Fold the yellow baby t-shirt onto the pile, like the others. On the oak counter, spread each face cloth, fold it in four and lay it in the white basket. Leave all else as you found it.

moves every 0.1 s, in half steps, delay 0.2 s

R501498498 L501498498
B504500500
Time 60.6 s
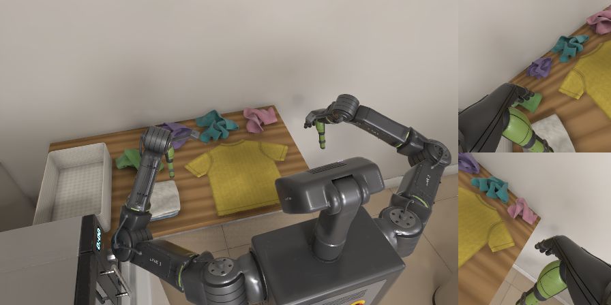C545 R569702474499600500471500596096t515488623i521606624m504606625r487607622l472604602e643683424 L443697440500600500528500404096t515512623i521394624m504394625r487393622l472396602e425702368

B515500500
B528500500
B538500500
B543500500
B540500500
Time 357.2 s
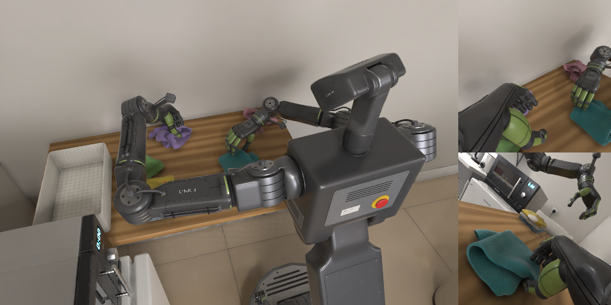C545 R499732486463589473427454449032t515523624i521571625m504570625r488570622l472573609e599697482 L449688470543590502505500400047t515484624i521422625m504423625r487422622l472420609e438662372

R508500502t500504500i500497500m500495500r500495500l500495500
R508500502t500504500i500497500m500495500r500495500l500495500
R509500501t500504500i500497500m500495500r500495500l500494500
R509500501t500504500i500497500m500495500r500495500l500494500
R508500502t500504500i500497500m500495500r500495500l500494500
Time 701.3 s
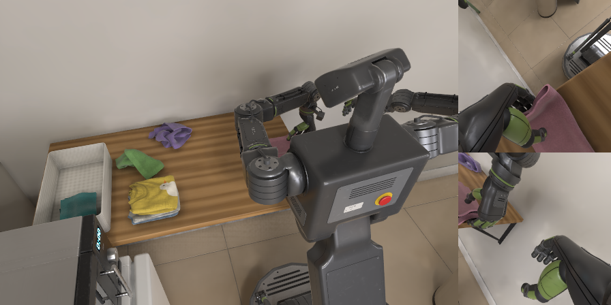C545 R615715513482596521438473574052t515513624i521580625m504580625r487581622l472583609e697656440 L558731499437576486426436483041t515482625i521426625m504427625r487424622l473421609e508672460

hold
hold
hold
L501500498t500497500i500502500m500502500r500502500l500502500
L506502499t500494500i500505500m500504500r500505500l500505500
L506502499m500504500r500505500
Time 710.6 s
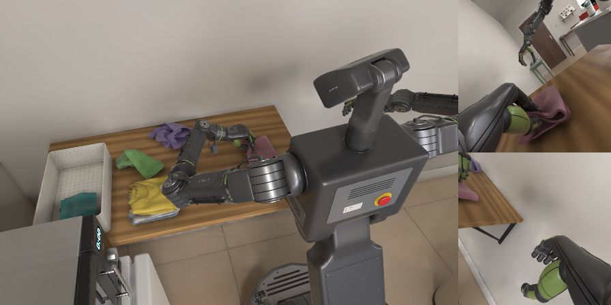C545 R615715513482596521438472574052t515513624i521580625m504580625r487581622l472583609e697656440 L512732490545589511414546480001t514461625i521445627m504445626r487451622l472450610e454698410

L490494496500500504500m500489500r501488499l502489499
L490496494500500504500t500506500i500494499r501493499l501493499
L490496494499500506500r501497500e491486499
L489494495499500506500m500499500
L490494496500500504500i500501500
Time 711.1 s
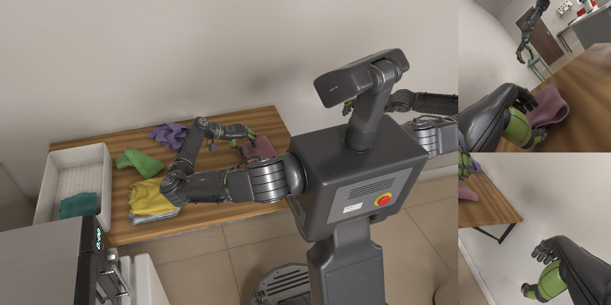C545 R615715513482596521438472574052t515513624i521580625m504580625r487581622l472583609e697656440 L509731490541591510412542480044t515483624i521424625m504425626r487425622l472423610e453696410

L491494495500500504500
L491494495499500506500
L491492495498500508500
L491492495499500506500
L495494497
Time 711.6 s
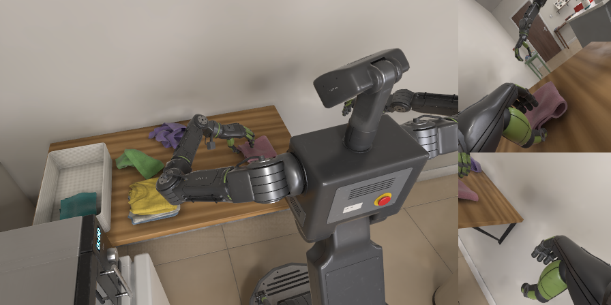C545 R615715513482596521438472574052t515513624i521580625m504580625r487581622l472583609e697656440 L506730489536593509409537479044t515483625i521424625m504424626r488423622l473421610e451693410

L499496497499500502500
hold
hold
L499478497499490506500t500505500i500494500m500495500r500495500l500495500
L499460497496480514500t500516500i500484500m500484500r500485500l500487499
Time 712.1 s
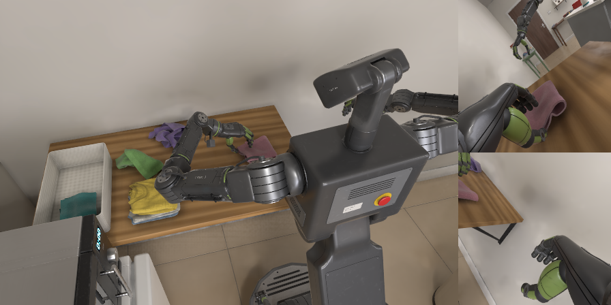C545 R615715513482596521438472574052t515513624i521580625m504580625r487581622l472583609e697656440 L505729488532594508408533478044t515483625i521424625m504424626r488423622l473421610e450692410

L499458497496478518500r500485500
L502468497495478516500
L504476498495474511500l500497499
L504482500496472507500
L507486500497472505500l500498499
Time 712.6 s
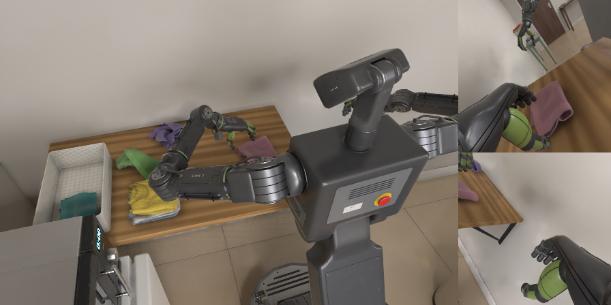C545 R615715513482596521438472574052t515513624i521580625m504580625r487581622l472583609e697656440 L505722488520598508410522463074t515498625i521409625m504408626r488408622l472408608e447686408

L510488499497472505500
L511488502495472504500e494484501
L512490503495470504500
L515492502497470505500
L515494502497472505500
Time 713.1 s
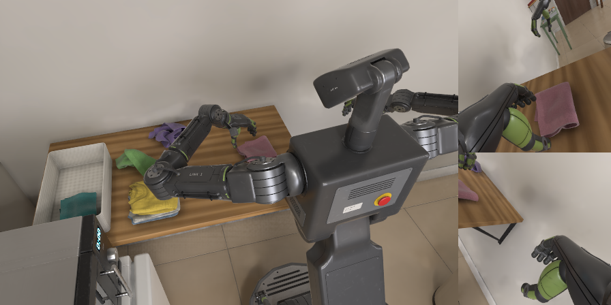C545 R615715513482596521438473574052t515513624i521580625m504580625r487581622l472583609e697656440 L507718489512599508422515440076t515499625i521408625m504408626r488407622l473409608e445682406

L515494502495472504500
L515496502495472504500
L513496501497470505500
L511496502498470503500
L511496502497470501500
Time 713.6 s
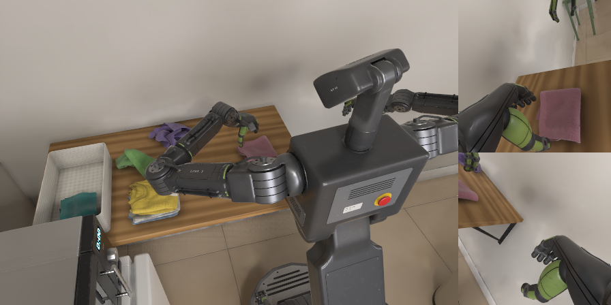C545 R615715513482596521438473574052t515513624i521580625m504580625r487581622l472583609e697656440 L511717490505600507441508420076t515499625i521408625m504408626r488407622l473409608e446681410

L511498502497470501500
L509498501497472501500
L509498501497472501500
L509500501497470501500
L511500502497470501500
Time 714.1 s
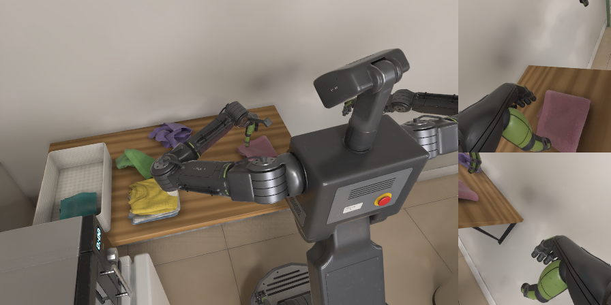C545 R615715513482596521438472574052t515513624i521580625m504580625r487581622l472583609e697656440 L514717491502600505465505406076t515499625i521408625m504408626r488407622l473409608e448683415

L509500501499472502500
L509500501499472502500
L509500501497472501500
L509502501497472501500e522504530
L509502501497470501500
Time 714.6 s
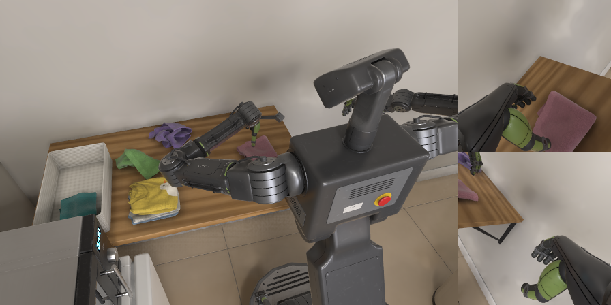C545 R615715513482596521438472574052t515513624i521580625m504580625r487581622l472583609e697656440 L516717492500600503493503400076t515499625i521408625m504408626r488407622l473409608e453686421

L506502501497472501500
L504500500500484500500
hold
L498498496500500500500
hold
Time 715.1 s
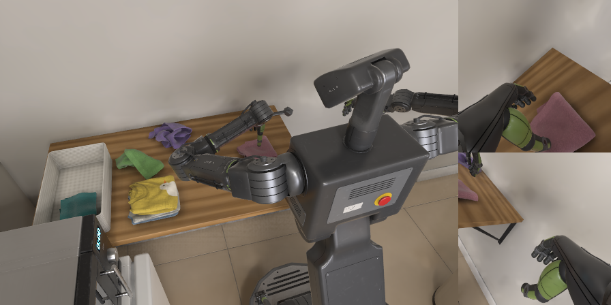C545 R615715513482596521438472574052t515513624i521580625m504580625r487581622l472583609e697656440 L519718493499600500517500401076t515499625i521408625m504408626r488407622l473409608e459688428

L499500497t500501500r500501500l499498499
L503508495500498500500t500496500i500503500m500501499
L504518493500494500500t500499500i500501500m500501500
L505522491500494500500t500495500i500504500m500502500
L504522493500494500500t500501499i500499500m501500500
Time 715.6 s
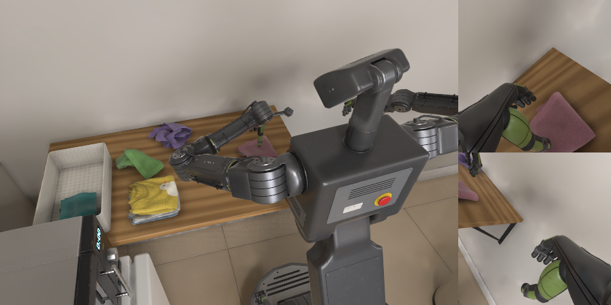C545 R615715513482596521438472574052t515513624i521580625m504580625r487581622l472583609e697656440 L519719493499600500518500402075t515499625i521409625m504408625r488408622l473410609e459689428

L503522495500492500500t500501500m500499500
L502522497m500499500
L500522496500496500500t500501500
L499522497500496500500
L499522497
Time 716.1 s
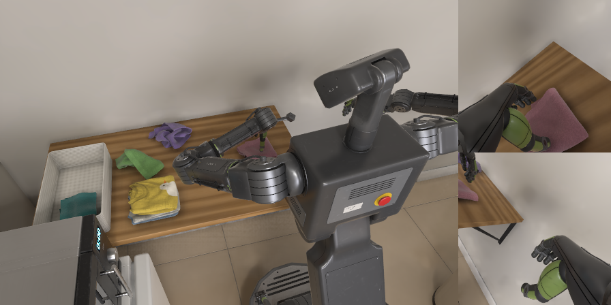C545 R615715513482596521438472574052t515513624i521580625m504580625r487581622l472583609e697656440 L520726492499600500524500403074t515498625i521409625m504408625r488408622l473410609e461692428

L499522497
L498512496
L497502498
hold
L499498497
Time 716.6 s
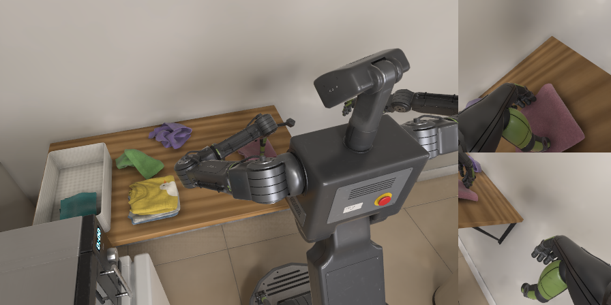C545 R615715513482596521438472574052t515513624i521580625m504580625r487581622l472583609e697656440 L520731491499600500525500403074t515498624i521409625m504408625r488408622l473410609e462695426

hold
L499504497
L499508497
L498510499
L498510499
L499508497
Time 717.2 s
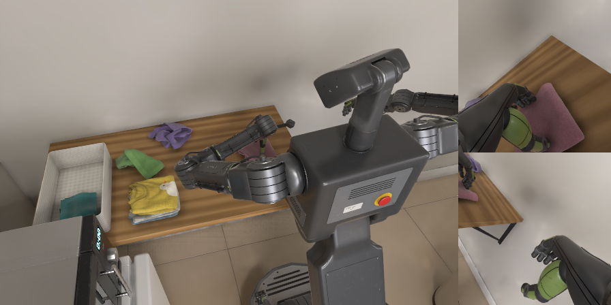C545 R615715513482596521438472574052t515513624i521580625m504580625r487581622l472583609e697656440 L520733491499600500525500403074t515498624i521409625m504408625r488408622l473410609e462696426

hold
L498502496
Lt500499500
hold
Lm500501500
L499504497
Li501499500
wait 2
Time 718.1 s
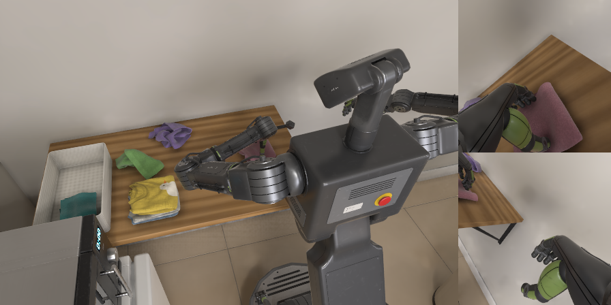C545 R615715513482596521438472574052t515513624i521580625m504580625r487581622l472583609e697656440 L521734492499600500525500403074t515498624i521409625m504409625r488408622l473410609e462696425

hold
Lt500494500i500505500m500505500r500504500l500504500
Ll500504500
L498504496i500505500m500505500r500504500l499502500
Lt500494500i500506500m500505500r500505500l499498499
Lm500505500l499497498
Lt500494500i500506500m500505500r500505500l499493498
